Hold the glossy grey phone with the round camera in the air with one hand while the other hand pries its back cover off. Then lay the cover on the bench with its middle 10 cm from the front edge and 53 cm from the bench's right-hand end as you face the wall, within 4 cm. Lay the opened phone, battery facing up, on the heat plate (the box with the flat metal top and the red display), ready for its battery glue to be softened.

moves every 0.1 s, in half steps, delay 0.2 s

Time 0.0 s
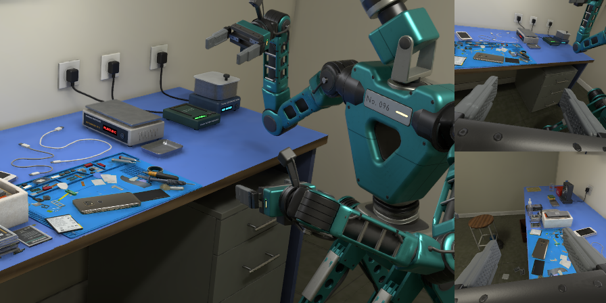C521 R510610716435525428424485563094e558668770 L532648594466525591593495536094e617661561

hold
R495506496502502499500
R486518490502502496500
R474532479503504491500
R461546470506508487500
R452558462509510485500
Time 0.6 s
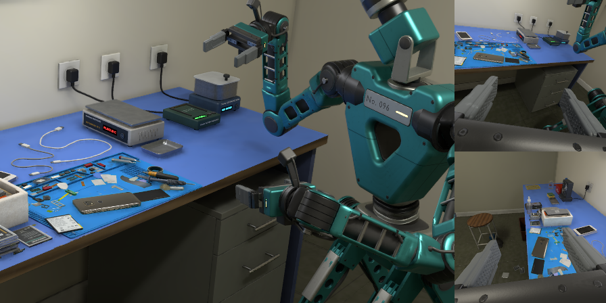C521 R506614714435529430425487564094e559668770 L532648594466525591593495536094e617661561

R447566458511512483500
R443570456510512482500
R443570456510512482500
R443570456510512482500
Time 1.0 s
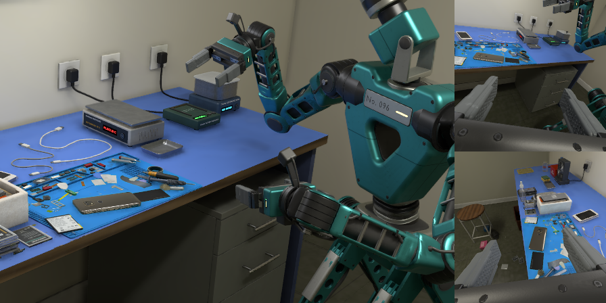C521 R495628705434542438429491570094e558664773 L532648594466525591593495537094e617661561

R444568455510512482500
R444568455510512482500
R446568457510510482500
R445566459510510482500e443464478
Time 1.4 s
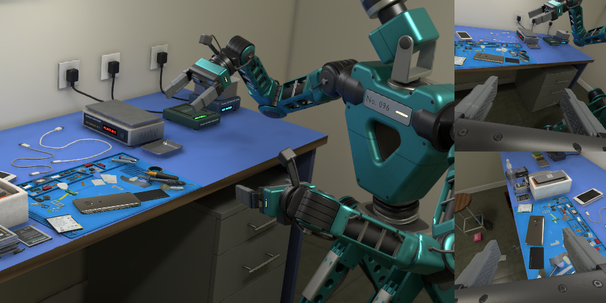C521 R483643695436555447434495575094e551654776 L532648594466525591593495537094e617661561

R446564461510512482500e440502451
R447566458510512482500
R446568457510512482500
R443568453510512482500
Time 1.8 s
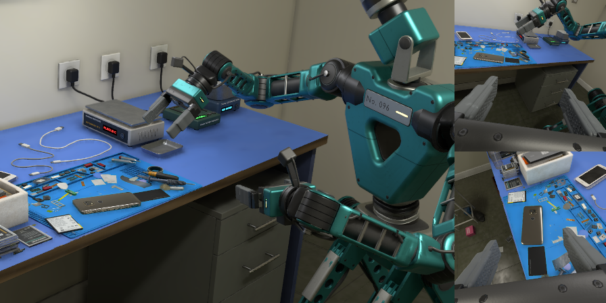C521 R471658686440568457440498580094e538652767 L532648594466525591593495537094e617661561

R445566452510512482500
R447564456511510483500
R452558460509510485500
R459550467507510486500
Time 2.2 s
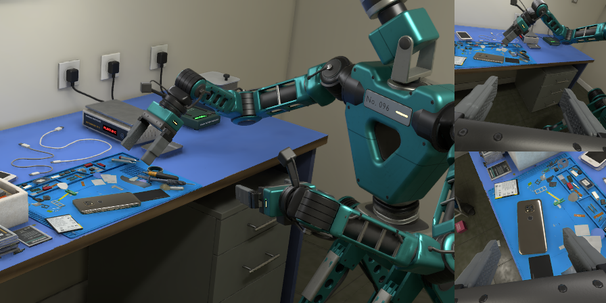C521 R459673676447578467447500585094e529658749 L532648594466525591593495537094e617661561

R469536475505506490500
R483520485504504495500
R493508493502502499500
hold
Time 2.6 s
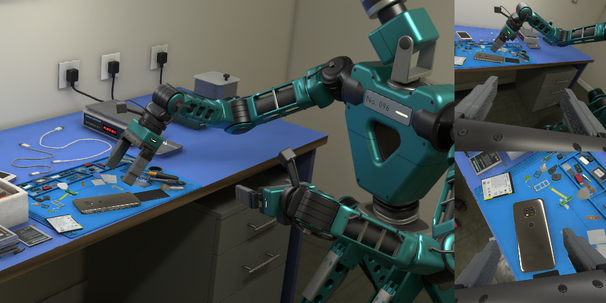C521 R452681671452584474451500587094e525659738 L532648594466525591593495537094e617661561

hold
R494508499500500500494
R489522498
R483536492
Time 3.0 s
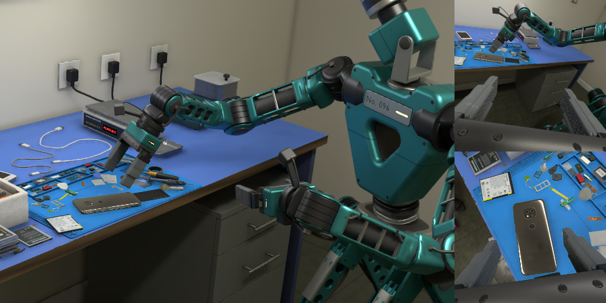C521 R452682670452584474451500587094e524659737 L532648594466525591593495536094e617661561

R480546491
R482546490
R484542494500502500500
R490534495
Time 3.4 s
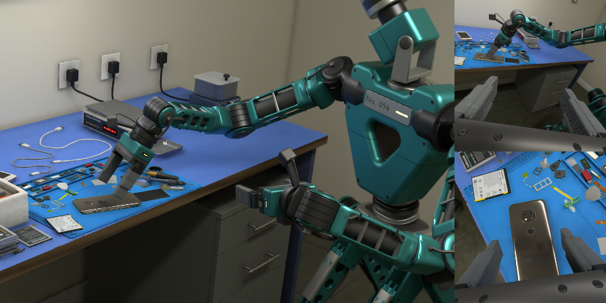C521 R448691669452584474451500587088e525661734 L532648594466525591593495536094e617661561

R495524496
R497512499
hold
hold
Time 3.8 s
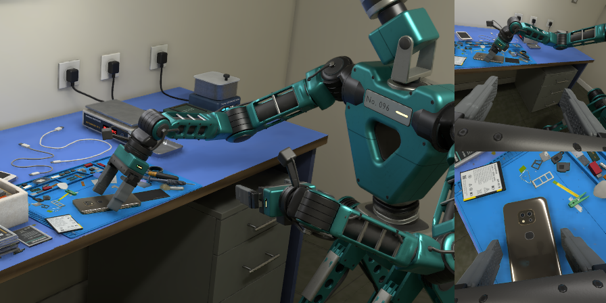C521 R446697668452584474452500588088e525662732 L532648594466525591593495536094e617661561

hold
R500502500
R500506500
R500512500
R500514500
R500500500
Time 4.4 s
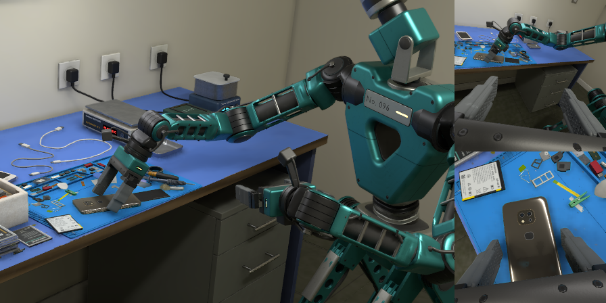C521 R446697668452584474452500588088e525663732 L532648594466525591593495536094e617661561

hold
R500500500500500500500
hold
hold
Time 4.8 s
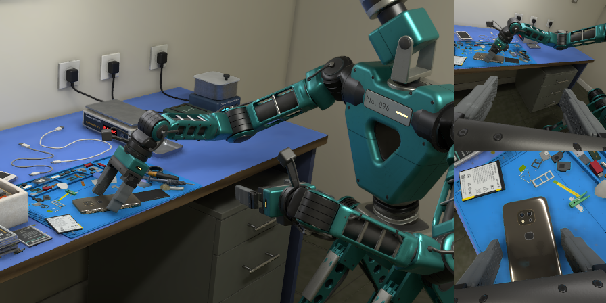C521 R446697668452584474452500588088e525663732 L532648594466525591593495536094e617661561

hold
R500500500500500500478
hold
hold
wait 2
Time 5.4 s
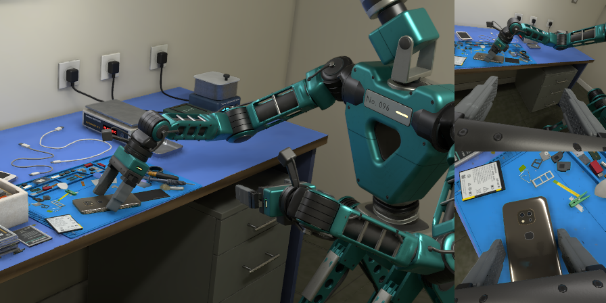C521 R446697668452584474452500588072e525663732 L532648594466525591593495536094e617661561

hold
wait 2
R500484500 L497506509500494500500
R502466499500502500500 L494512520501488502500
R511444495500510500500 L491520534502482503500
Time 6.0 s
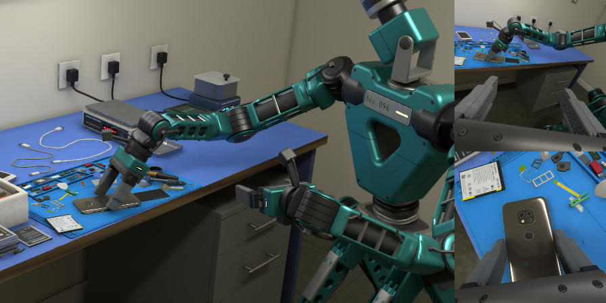C521 R446696668452584474452500588072e525662732 L532648594464525590592495538094e618662561

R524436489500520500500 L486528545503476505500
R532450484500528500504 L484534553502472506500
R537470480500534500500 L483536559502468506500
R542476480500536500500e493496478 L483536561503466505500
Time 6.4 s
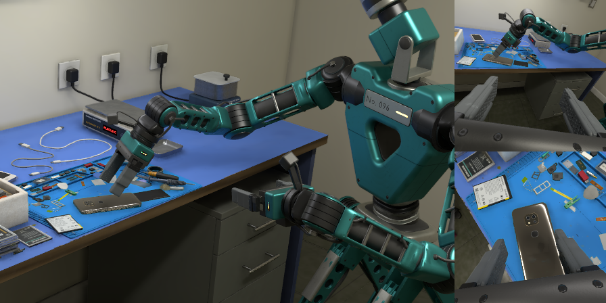C521 R451684666449584481464500593070e524660731 L529654604449522583585498553094e625670564

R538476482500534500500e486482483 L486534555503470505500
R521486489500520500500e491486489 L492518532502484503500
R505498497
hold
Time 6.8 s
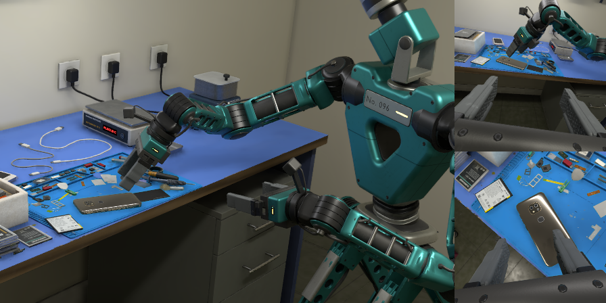C521 R458680662445583492486500599066e522658727 L526660615432518571572499569094e632676569

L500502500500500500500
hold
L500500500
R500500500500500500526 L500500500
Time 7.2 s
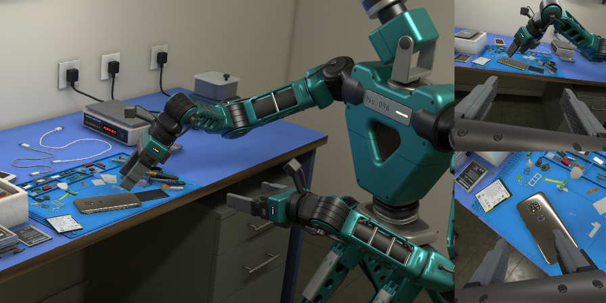C521 R458680662446584492486500599066e522658727 L526661615432518571572499569094e632677570

R498502504500496500500
R495506510500488500500
R489510519500480500500
R486512526500474500500
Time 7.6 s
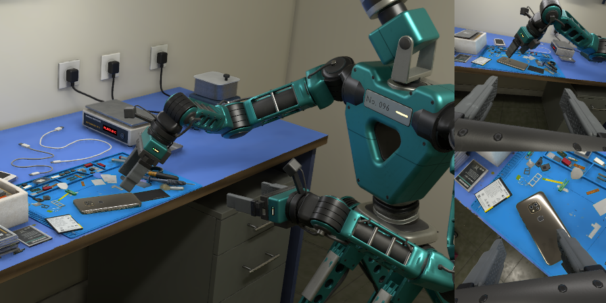C521 R457681663446584490482500598086e522658729 L526661615432518571572499569094e632677570

R485514529500470500500
R485514529500470500500
R488512522500476500500
R493506514500484500500
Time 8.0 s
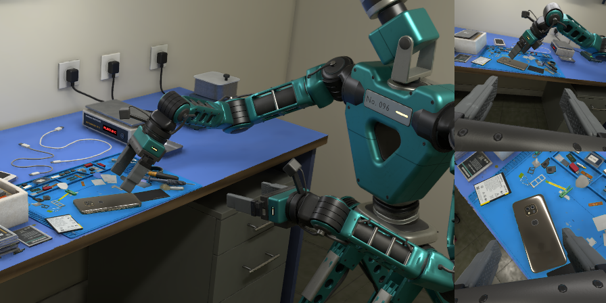C521 R454684669450584479462500592092e524657738 L526661615432518571572499569094e632677570

R497504509500492500500
hold
hold
hold
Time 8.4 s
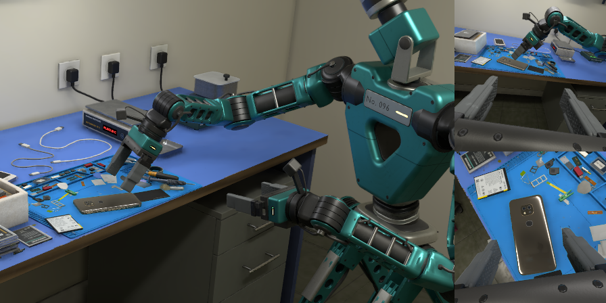C521 R453685671451584475455500589092e524657741 L526661615432518571572499569094e632677570

R491512494500498500496
R481526486
R475540483
R474546486
R480542491
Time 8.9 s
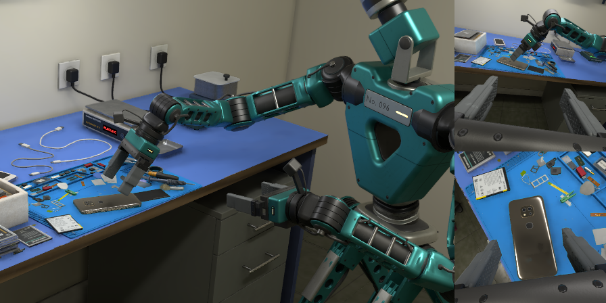C521 R450689669452584475454500589088e524658737 L526661615432518571572499569094e632677570

R490532495
R496518498
hold
R500500500
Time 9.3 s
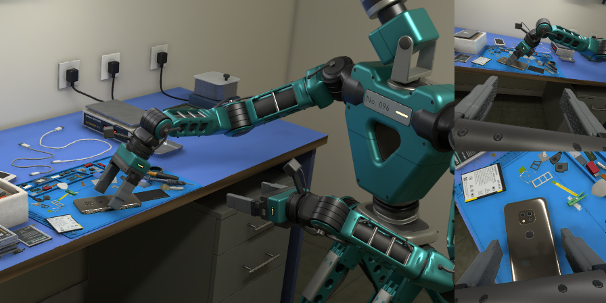C521 R447697668452584475454500589088e524660734 L526661615432518571572499569094e632677570

hold
hold
R500504500
R500508500
R500512500
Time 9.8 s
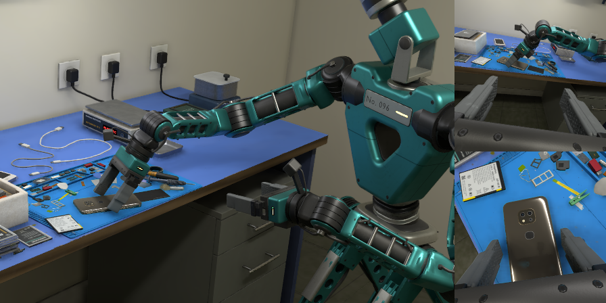C521 R446697668451584475454500589088e524660734 L526661615432518571572499569094e632677570

R500516500
R500502500
hold
hold
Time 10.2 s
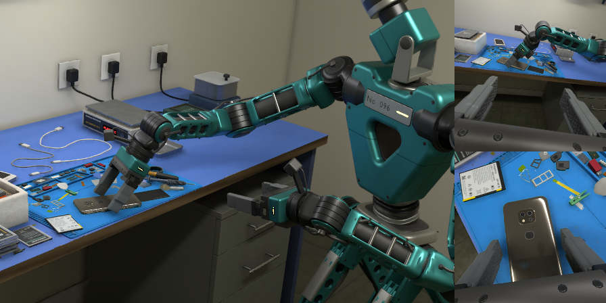C521 R447697668451583475454500589088e524660734 L526661615432518571572499569094e632677570

hold
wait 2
R500502500500500500478
hold
hold
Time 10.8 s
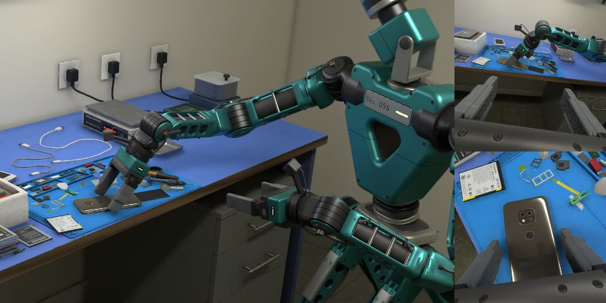C521 R447697668451584475454500589087e524660734 L526661615432518571572499569094e632677570

hold
hold
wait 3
R500486500 L499504506500496500500
R502466499499502498500 L496508512501492502500
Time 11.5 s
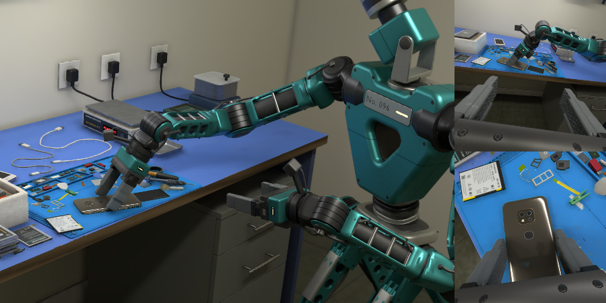C521 R447697668451584475454500589072e524660734 L526661615432518571572499569094e632677570

R508444495500510500500 L494512520501490502500
R520436490500518500500 L492518529501486502500
R530448483500526500500 L491524537502480503500
R537464480500534500500 L491526542502476503500
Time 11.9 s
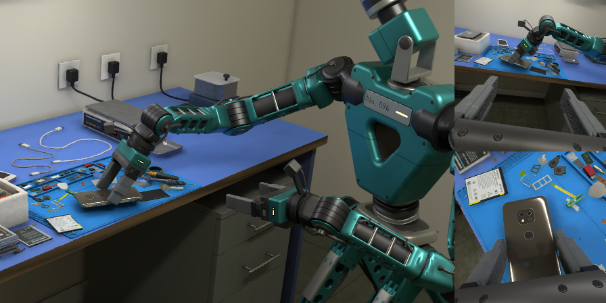C521 R448689667450584478459500591072e523657733 L525663618428517567568499574094e633679572

R541472478500536500500 L490526543502476506500
R544474479500536500500e494496468 L489526545502474506500e510552584
R542474480500536500500e488486470 L483528547502474503500e507556610
R542472480500536500500e486480468 L477526546502474503500
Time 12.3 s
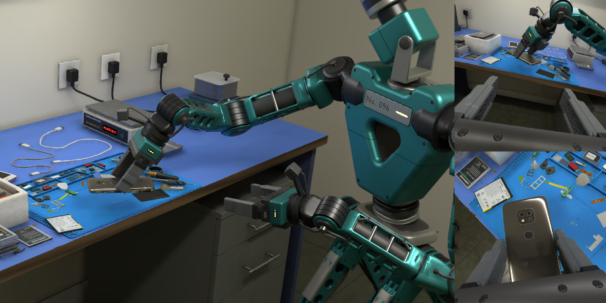C521 R456681663446584490483500598072e521657728 L523669627417513553554500584094e636688584

R542474480500536500500e486478464 L466526546501476504500
R543474482500534500500e486476464 L454524547501480504500
R540476481502532499500e488474463 L444516542501486502500
R537480483502530499500e489476464 L441510534500490500500e453498552
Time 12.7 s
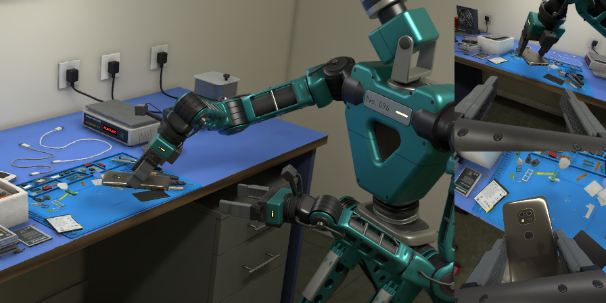C521 R466675658445584506510500599072e518653720 L516674638408510537537500593094e634696609

R527484487500524500500e493480474 L444504524e450492518
R518488491500516500500e496486483 L454502518e458490506
R509494496 L466502510e468490502
L477500508e476494496
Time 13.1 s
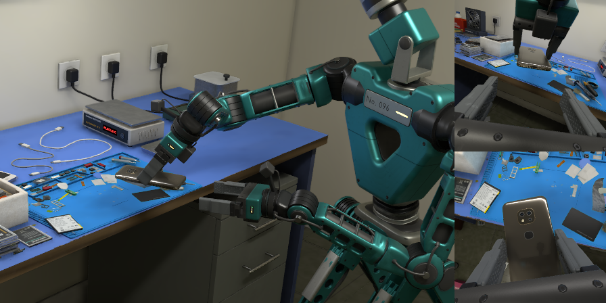C521 R473671655448584517530500595072e517648714 L504676645406509532532500595094e624694616

L488500503e488496496
Le496500498
L500500500
hold
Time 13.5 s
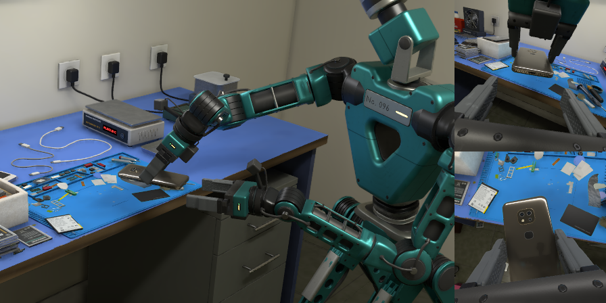C521 R473671655448584518532499595072e517648714 L499676646406509532532500595094e620693616

hold
L488500503500500500494
L472500509
L453500516e456482498
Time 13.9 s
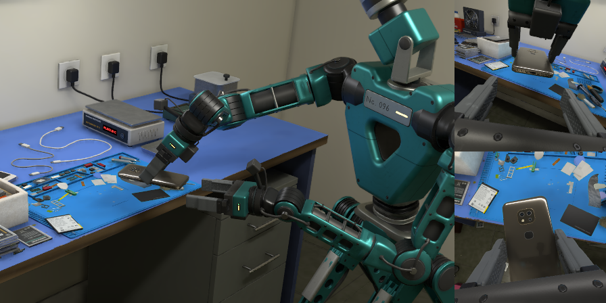C521 R473671655448584518531499595072e517648714 L498676646406509532532500595094e619693616

L439500520e441474490
L436500523e440470499
L441502519500498500500e447472511
L458500516e462478515
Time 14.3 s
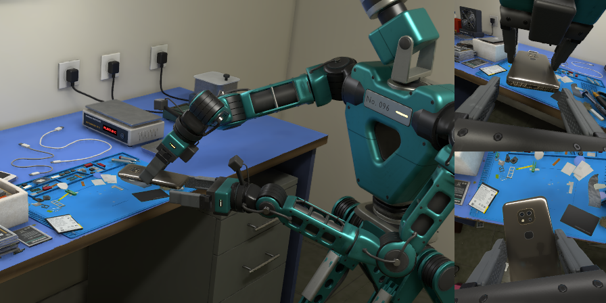C521 R473671655448584518531499595072e517648714 L486676650406509532532500595088e608688616

L473500510e477486515
L486500504e489494509
Le497498502
hold
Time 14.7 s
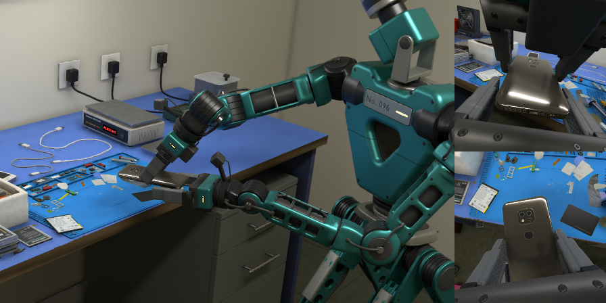C521 R473671655448584518531499595072e517648714 L479676653405509531531500595088e602684618

hold
hold
hold
L500498500
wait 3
L500500500500500500476
hold
hold
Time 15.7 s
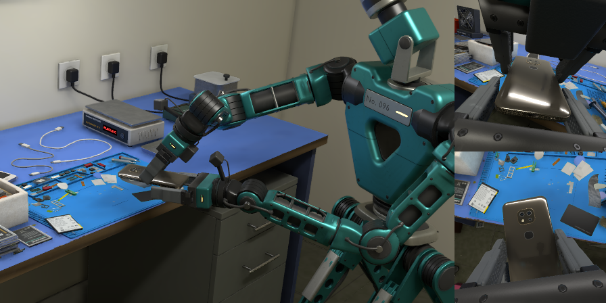C521 R473671655448584518531499595072e517648714 L479676653405509531531500595088e602684618

hold
hold
hold
hold
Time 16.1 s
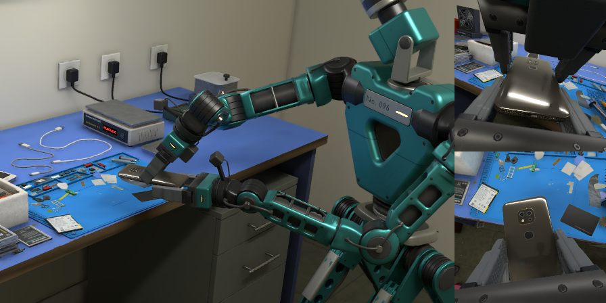C521 R473671655448584518531499595072e517648714 L479676653405509531531500595076e602684618

hold
R500500500500500500510
R500500500500500500509
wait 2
R500500500497500499500
R499502498492500498500e497496514
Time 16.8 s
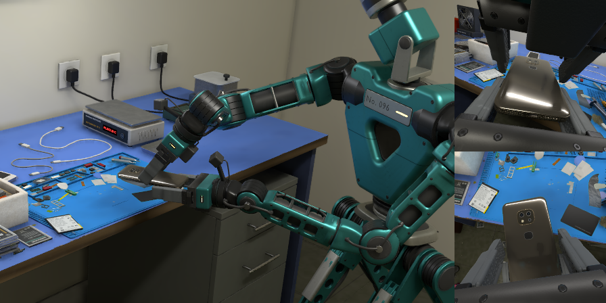C521 R473671655448584518531499595081e517648714 L479676653405510531531500595076e602684618

R499506498483498496500
R497508499475496495500e498496544 L500498500501500502500
R496510498470496494500e498490556
R495508496464496492500e504498557
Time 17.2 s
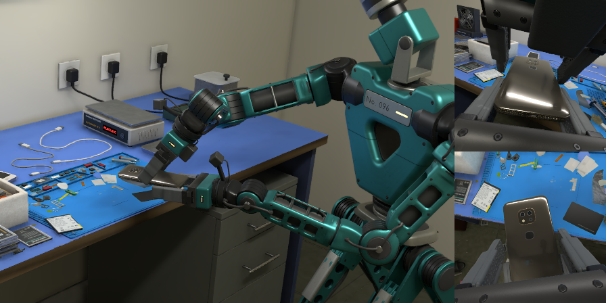C521 R473672654450586509530508595081e516648719 L479676653405509531531500595076e602685618

R498510497464494492500
R496508498464494492500
R496508498464496492500
R496508498467496493500
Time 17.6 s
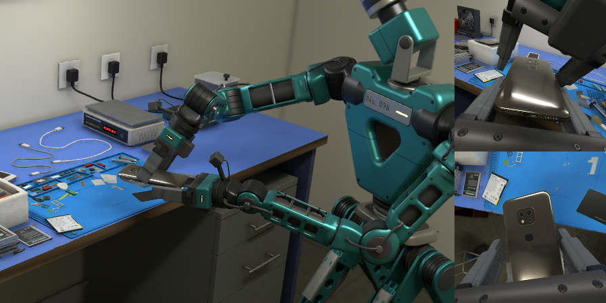C521 R472674654454588484528531591081e518649731 L479676653405509531531500595076e602684618

R496506498472496494500
R499502498479496497500
R500500500487498499500
hold
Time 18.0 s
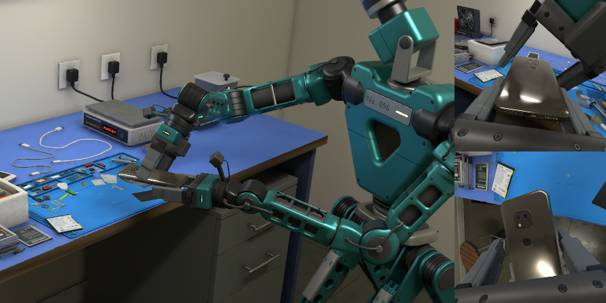C521 R471675653459584463527550582081e522652739 L479676653405509531531500595076e602684618

hold
hold
R500500500500500500477
hold
hold
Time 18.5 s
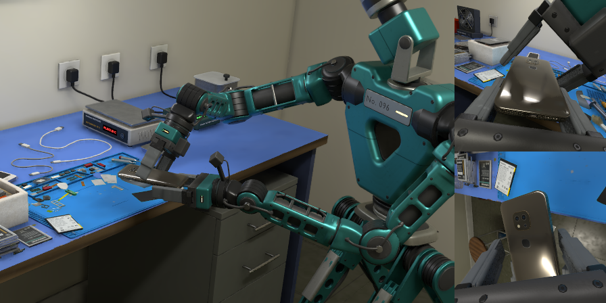C521 R471675653460582460527553581081e522653740 L479676653405509531531500595076e602684618

hold
hold
R500502500
hold
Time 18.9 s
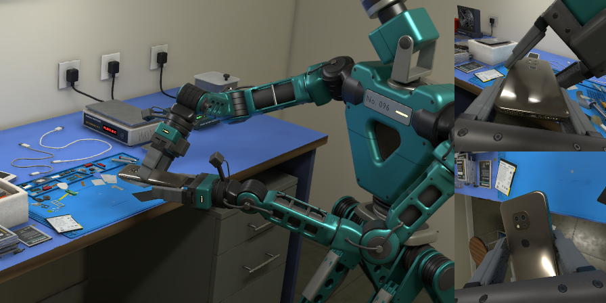C521 R471675653460582459527553580065e522653740 L479676653405509531531498595076e602684619

hold
hold
R500500500500500500500
R500500500500500500507
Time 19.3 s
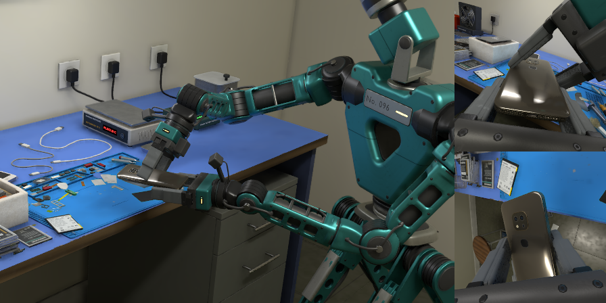C521 R471675653459581457526555579061e523653741 L479676652405509531530495595076e602684619

hold
hold
R500500500506500498520
hold
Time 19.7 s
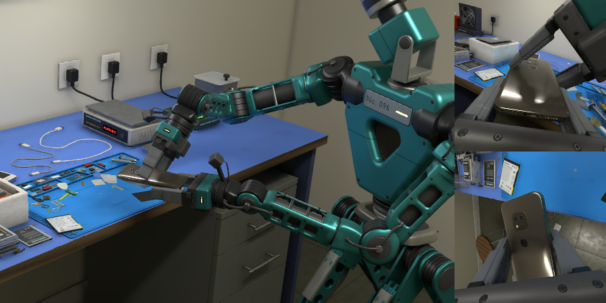C521 R471675653459579455526557578060e523654742 L479676652405509531530496595076e602684619

hold
hold
hold
hold
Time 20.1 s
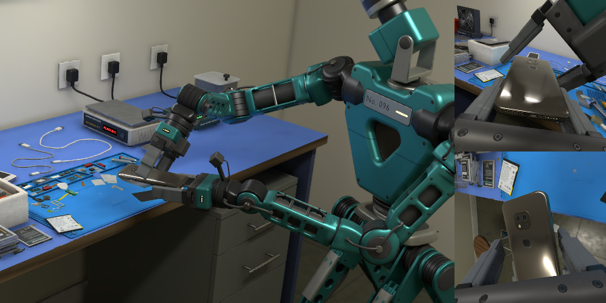C521 R471675653459581457526555579080e523653741 L479676653405509531531500595076e602684618

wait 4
R499504498506500498500
R501508497512500497500
hold
hold
